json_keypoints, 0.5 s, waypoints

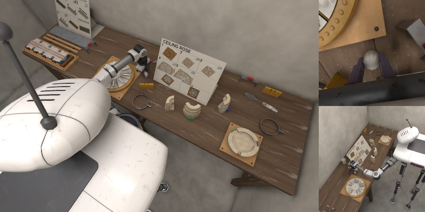R 727 283 26, 0 0 -100, 100 -1 0, 34. Base. Camera 167 -247 965, 36 29 -89, 50 -86 -7
{"arm": {"points": [727.1, 282.2, 146.4, 699.6, 283.1, 26.5, 753.8, 282.5, 26.3]}, "base": [0.0, 0.0, 0.000]}

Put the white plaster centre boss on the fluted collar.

{"arm": {"points": [706.2, 319.6, 238.5, 695.7, 318.6, 118.5, 716.0, 320.6, 118.5]}, "base": [0.1, -0.2, 0.000]}
